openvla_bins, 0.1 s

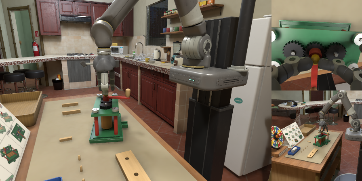R -139 11 801, -1 96 29, -12 -29 95, 10, tips 0 -20 159, 30 95 176, 0 13 161, -30 95 176. Base. Camera 412, 0 -96 -26

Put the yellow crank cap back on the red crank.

127 130 128 128 128 128 0 128 128 128 128 128 128 128 128 128 128 128 128 128 128 128
